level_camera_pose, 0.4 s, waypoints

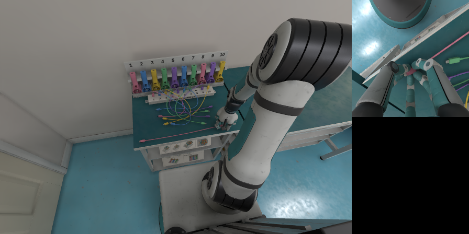R 270 731 439, 0 100 0, -18 0 98, 13, tips 0 -13 146, 19 -7 146, 8 13 146, -9 13 146, -22 -8 145. Base. Head -10 56. Camera 756, 0 83 56, 100 0 0
R568683360500600500482500598013t500500500i500500500m500500500r500500500l500500500 B500500500 E500500

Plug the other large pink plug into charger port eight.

R601677374499600499462501592000t500513492i480508488m489482487r511483487l516506490
